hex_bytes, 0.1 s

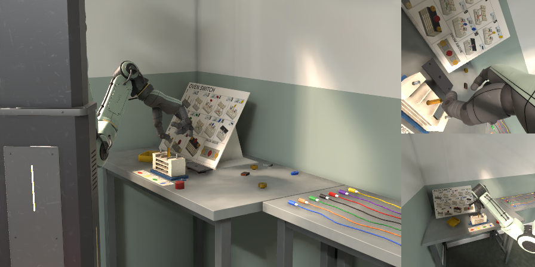R -90 405 2074, 26 90 -36, 85 -4 52, 20, tips 64 55 130, 22 120 141, 5 67 130, -14 48 105. Base. Camera 545, 0 19 98, 100 0 0

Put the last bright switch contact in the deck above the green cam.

800800800800800800B4B78D8DF75883F8137F18078B87737DF9DE6E4800800800
